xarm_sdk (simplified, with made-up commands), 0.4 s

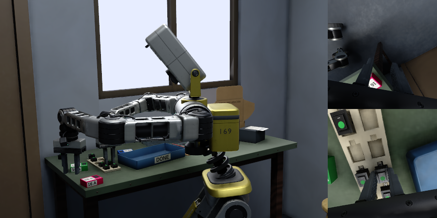R 413 -266 27, 0 0 -100, -87 -50 0, 23. L 518 88 102, 0 0 -100, 96 -26 0, 36. Base. Camera 213 1512 557, -3 -99 -16, -100 4 -3
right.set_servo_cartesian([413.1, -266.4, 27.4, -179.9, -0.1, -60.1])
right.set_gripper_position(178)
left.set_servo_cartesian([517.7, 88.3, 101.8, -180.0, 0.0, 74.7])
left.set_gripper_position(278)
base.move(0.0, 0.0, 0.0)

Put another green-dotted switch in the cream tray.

right.set_gripper_position(258)
